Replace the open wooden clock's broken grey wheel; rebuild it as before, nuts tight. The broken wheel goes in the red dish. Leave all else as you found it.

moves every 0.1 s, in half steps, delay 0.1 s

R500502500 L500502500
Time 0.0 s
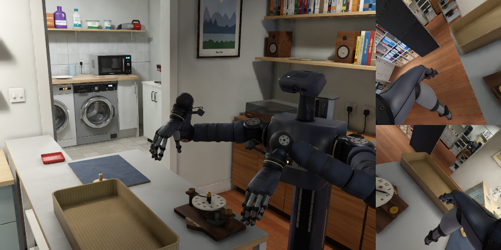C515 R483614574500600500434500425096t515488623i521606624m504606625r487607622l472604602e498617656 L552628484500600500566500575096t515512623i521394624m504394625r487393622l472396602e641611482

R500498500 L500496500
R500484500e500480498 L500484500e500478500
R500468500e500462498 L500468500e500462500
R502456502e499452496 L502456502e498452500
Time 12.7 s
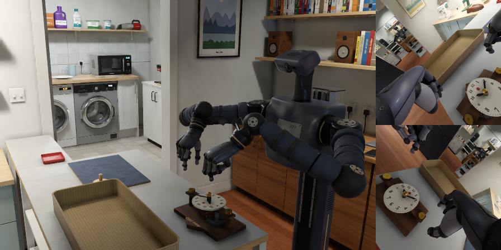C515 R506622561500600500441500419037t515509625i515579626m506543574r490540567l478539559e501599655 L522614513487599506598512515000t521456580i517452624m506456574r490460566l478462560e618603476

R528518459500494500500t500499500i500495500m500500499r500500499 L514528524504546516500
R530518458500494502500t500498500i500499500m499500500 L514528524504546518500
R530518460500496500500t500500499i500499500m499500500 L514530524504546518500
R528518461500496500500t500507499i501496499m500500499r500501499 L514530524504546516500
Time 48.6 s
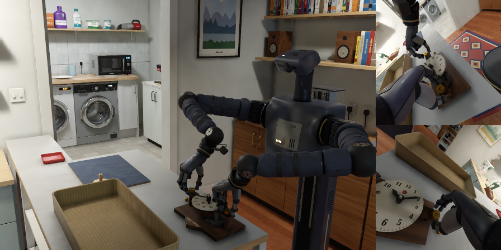C515 R505644560500600499403500474031t515524624i524570625m506569626r490541566l478539560e501577637 L536644518500600500536500407031t515476625i524431625m506430625r490460566l479461560e615585476

R500502498502610498500e519496403 L500500500500612500500e408510545
R502504502502610498500e529466409 L500504502498610500500
R502502502502606500500e538444416 L500502502498604500500
R502498500500568502500e529456446 L500502500498568498500
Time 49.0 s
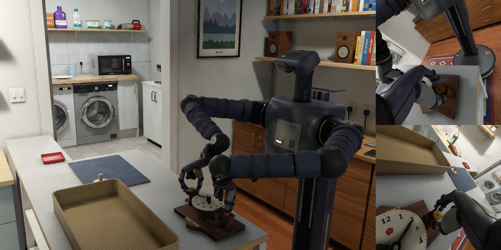C515 R505645559501600500415501553031t515524624i524570625m506569626r490541566l478539560e507572617 L536644518499600501455500410031t515476625i524431625m506430625r490460566l479461560e596588486

R500498500500524500500 L500502498496526499500
hold
hold
R502502500500500500500t500503500i500496500m501496499 L502502500t500495500i500504500m500503500
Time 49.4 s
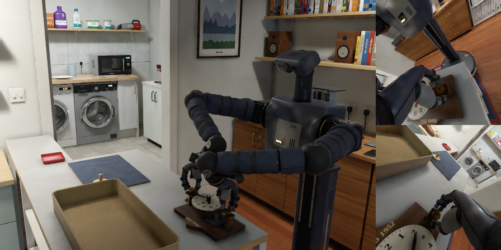C515 R505644560500600500428500570031t515524624i524570625m506569626r490541566l478539560e508570615 L536644518500600500438500422031t515476625i524431625m506430625r490460566l479461560e593587488

Rt500505500i500495500m501494499 Lt500494500i500505500m500505500
Rt500505500i500495500 L502500500t500494500i500505500m500505500
Rt500504500i500494500m500495500 Lt500495500i500505500m500505500
R500502500t500499500i500494500m500496500 Lt500500499i500505500m500505500
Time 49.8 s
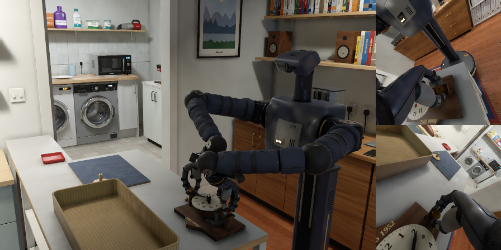C515 R506644559500600500428500570022t515528625i524565626m507564625r490541566l478539560e508570615 L536644518500600499438499422021t515471625i524436626m506435625r490460566l479461560e594587488

Rt500501500i499499500m499500500 Li500506500m500500499
Rt501506499i499498499m499499499 Lt500493498i500502499m500502499
R502504500500492500500t501511497i499497498m500497498r500500497l501501498 L500502500500492500500t501488497i499502498m500504498r500499498l500500498
R500504500500454500500t501511497i499495498l501501497 L500504500500454500500t501488498r500500497l501500497
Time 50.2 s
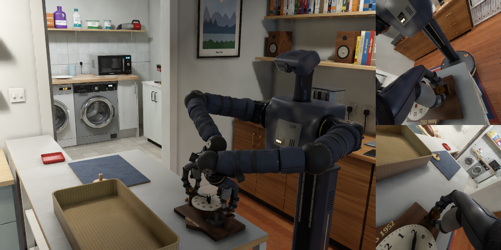C515 R506644559500600500428500569020t515528625i524563626m506563625r490541566l478539559e508570615 L536644518500600499439499421019t515471624i524438626m506436625r490460566l479461560e594587487

R498502500500412500500m500496499r500500497e489472550 L500502500500412500500t501490498i499504499r500500497e566498456
R500500500500394500500r500500497l501500498 L502502500500394502500t501491498r500500497l501499497
R500502500500392500500t501511497i499494499l501500498e484478584 L502502500500392502500t501490498i499505499r500500497e593486450
R500502500498392500500r500500497l500500498 L500502500502390502500t502489497i499506498m500506498r500500497l500500498
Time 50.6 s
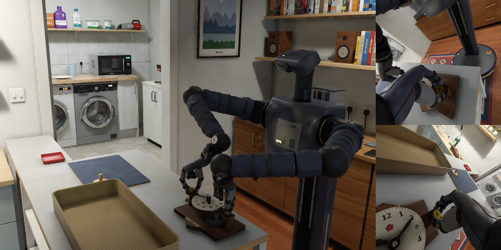C515 R506644559501600500401500511018t515529624i524563625m506562625r490541562l479540556e505565629 L536644518500600499499499400018t515470624i524437626m506436625r490460562l479460556e611586477

R500502500498394500500l500500498e487492599 L500502500502392502500t502488497m500507498r500500497l500500498e582466471
R500502500500406500500t500510497r500501497l500500498 L500502500500406502500l500500498e560448484
R500502500500422500500 L500502500500422500500r500499497l500499498
R500502500500430500500r500501498l500501498 L500502500500428500500l500499498e523440503
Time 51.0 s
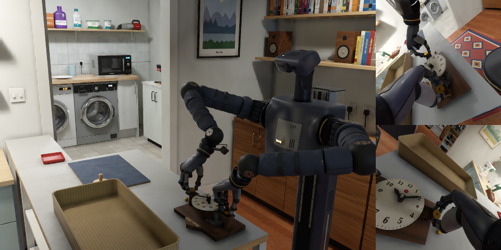C515 R506644559500600500420500440018t515530624i524563626m506562625r490541559l479540553e503565647 L537644518500600499568499426018t515469624i524437625m506436626r491460559l479460553e624577473

R500502500500436500500 L500504500500434502500
R500502500500440498500m500496498r500501498e507482531 L500502500502442502500r499499499l500499499
R500502500500442498500e510472518 L500502500502444500500e503486503
R502504500500444500500i499493498r500501499l500501499 L500504500500444500500e501522496
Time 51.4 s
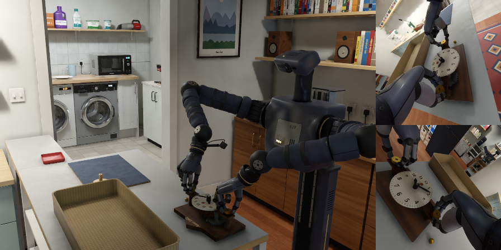C515 R506644559500600501457501410018t515530624i524563626m506562625r490542557l478541552e504562654 L537644518500600500594500465018t515469624i524437625m506436626r490459557l478459551e626568475

R500502500500448500500 L500504500500444500500r500498499e500536492
R500502500500450500500e494524518 L500502500500446500500e494540493
R500502500500448500500e485560526 L500502498500448500500e489542496
R500502500500448500500e484574522 L500502498500448500500
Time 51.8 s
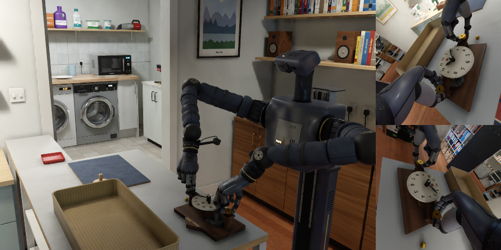C515 R506644559500600500495500400018t515529624i524563626m506562624r490543556l478542551e503568657 L537644518500600500600500506018t515469624i524437625m506436626r490457556l478458551e624577473

R500502500500440500500e486576509 L500502498500440500500e463514510
R500502502500428500500 L500504500500430500500
R500502502498420500500 L500504500500422500500
R500502500500408500500 L500504498500408500500e422496534
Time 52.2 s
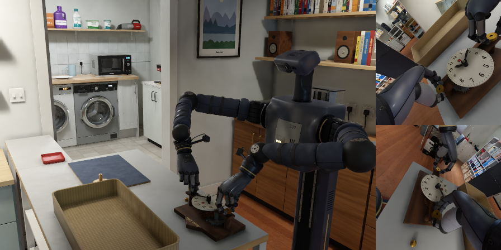C515 R506644559500600500543500410018t515530624i524563626m506562625r490543556l478542551e501583656 L536644518500600500585500552018t515469624i524437625m506436626r490457556l478458551e614580477

R500502500500396500500 L502504498500396500500e409486549
R500504500500392500500 L502504498500392500500e413488552
R500504500500390502500 L502504500500390498500e419472559
R500502500500390502500 L502504500500390498500e424448570
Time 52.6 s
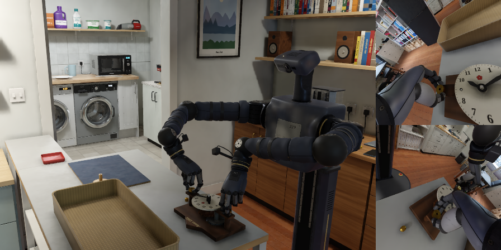C515 R506644559500600500594500466018t515530624i524563626m506562625r490543556l478542551e501588636 L536644518499600500524500597017t516469624i524437625m506436625r490457556l478458551e595577488

R500502502500394500500 L502504500500396498500e438436571
R500502502500432500500 L502502500500432500500e465456547
R500502500502474502500
L502502500500496500500
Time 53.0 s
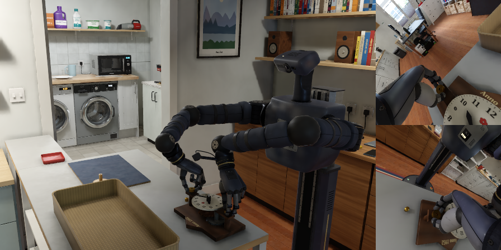C515 R506644559501600499596499526018t515530624i524563626m506562625r490543556l478542551e503588623 L536644518500600500463500593018t516469625i524437625m506437625r490457556l478458551e587568498

hold
hold
hold
Rt500505499i500496499m500498500 L502504498t501493498i499504499m500503498
R502502500500508502500t500501500i500499500m500499500 L499504496500510500500t500499500i500501500m500501500
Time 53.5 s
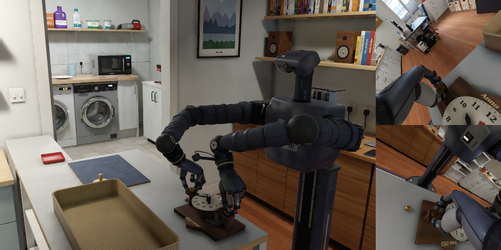C515 R506644559501600500596499527018t515530624i524563626m506562625r490543556l478542551e503588622 L536644518500600500463500593018t516470625i524437625m506437625r490457556l478458551e586569498

R502504500500548502500t500499500i500501500m500501500 L499502496500548500500t500501500i500498500m500498500
R500504500498588500500t500498500i500503500m500503500e482496582 L500502498500588500500t500502500i500497500m500497500e540472470
R500502502498606498500t500497500i500504500m500504500 L500504500500608500500t500502500i500495500m500496500
R500500502500610500500t501497500i500504500m500504500e489486605 L502502502500612500500t499504499i500495500m500495500r500501502l500501501e571476451
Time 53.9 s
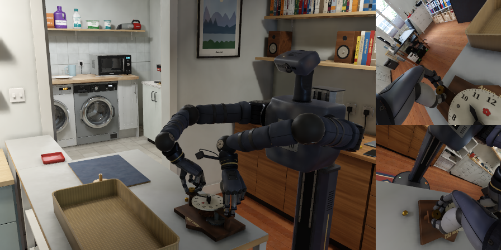C515 R505645559499600500599501483023t514527624i524565626m506565625r490543556l478542551e500588637 L536644518500600500506500600024t517474625i524435625m506434625r490457556l478458551e594565492

R502500500500610500500t500499500 L504500499500612500500t498503499i500496500r500502504l500501504
R502500498498608500500i500503500r500499501l500499501e504470591 L502500500500610500500r500503505l500501503e589492447
R502502498498596498500t500499500m500501500r500497503e508454570 L500500502500598502500t499500500r500501505l501501505
R502500500498582498500m500501500r500498506l501498505 L500500502500584502500r500500504l500500503
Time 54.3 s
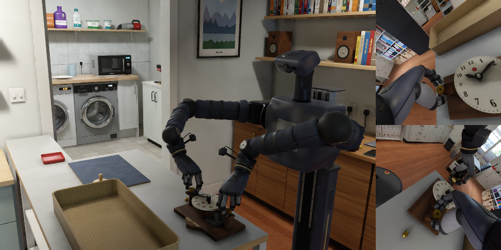C515 R506645559499600501555501416029t515525624i524569626m506568625r490542557l478541551e501581655 L536644517501600500577499564031t515477624i524431625m506430625r490459561l478460554e611563482

R500502500498572500500m500501500l501499504e512438524 L500500502500576502500r500499503l500500503
R500502500500566500500m500501500r500500503 L500502500500568502500r500500502
R502500500500560500500r500500502l500500502 L500500500500562502500r500500502e534486494
R502502502500556500500r500500502e506472501 L500500500500558500500l501500501e521470503
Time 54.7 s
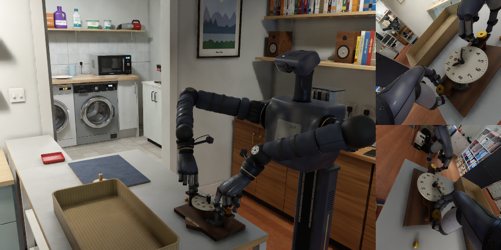C515 R506644559500600501505501400030t515524624i524570626m506569625r490540562l478540556e503568658 L536644518500600499599500515031t515476624i524431625m506430625r490459564l478460558e621563478

R502502502500554498500r500500502l500500502e498512509 L500500500500556500500r500501501
R498502500500554498500r500500502e494530508 L498502502500552500500r500501501l500501501
R498502498500552500500r500500502l500500502e493532497 L498502500500548500500l500501501e507502496
R500502498500550502500 L500502498500548500500e516542480
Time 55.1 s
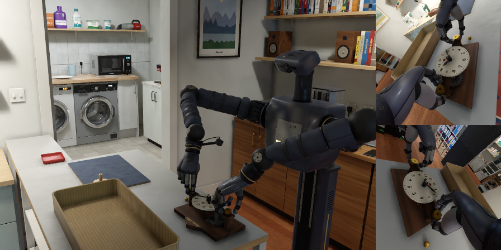C515 R506644560501600500465501406031t515524624i524570626m506570625r490540565l478540558e502573658 L536644518501600499597499474031t515476624i524431625m506430625r490460566l478461559e622560478

R500502498500550502500l501500501 L502502498500550500500e517568474
R502502498500556500500 L502504498500556500500e513586475
R502504500500566500500 L502504500500568500500
R498502500500574500500 L502502500500576500500
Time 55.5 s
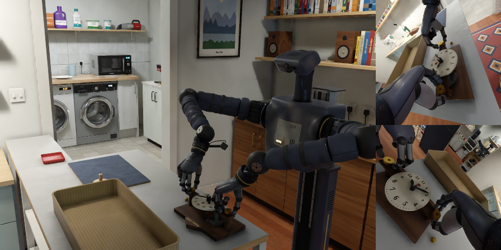C515 R506644559500600500430500429031t515524624i524570626m506570625r490540566l479540559e501574651 L536644517501600499579499438031t515476624i524431625m506430625r490460566l478461560e624577473

R500502500500586500500 L500502500500588500500
R500504500500600500500e506500406 L498504502500600500500
R500504498500608500500 L498504502500608500500
R500502498502610500500e515510404 L500502500500610500500e410512545
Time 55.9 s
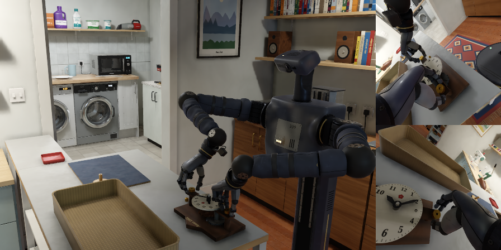C515 R506644559500600499400500490031t515524624i524570626m506570625r490540566l479540559e502576632 L536644518500600499520499402031t515476624i524431625m506430625r490460566l478461560e611586477

R502504502502610498500e525484410 L500502500500610500500
R502504502502608498500e536454414 L500502502498610498500
R502500500502576500500e531458438 L500502502498578498500
R502498498500532500500 L500500498498532498500
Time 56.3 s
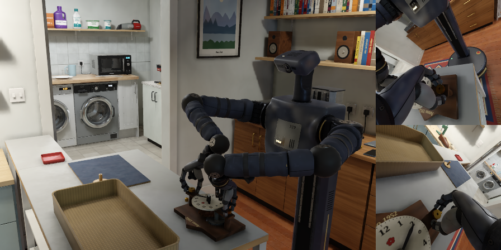C515 R506645559500600500424500564031t515524624i524570626m506570625r490540566l479540559e508571615 L536644518500600501443501418031t515476624i524431625m506430625r490460566l478461560e594587488

R500500500500508500500
hold
Rt500501500i500497499m500499500 L500502500498500500500t500498500i500501500m500502500
Rt500504500i500493499m500495500 L500502502t500495500i500505500m500505500
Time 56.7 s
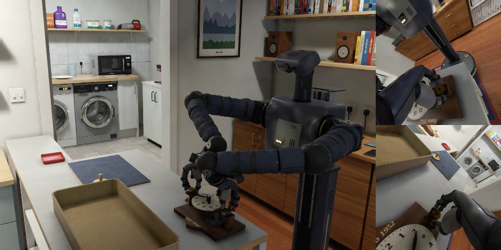C515 R506644559500600500429500570031t515524624i524570626m506570625r490540566l479540559e508570614 L536644518500600500438500422031t515476624i524431625m506430625r490460566l478461560e593587488

Ri500494500 L503502503m500505500
Rt500504500i500496500m500495500 Lt500496500i500505500m500505500
Rt500503500i500496500m500495500 Lt500501500i500505500m500505500
Rt500499500i500495500m500495500 Li500505500m500505500
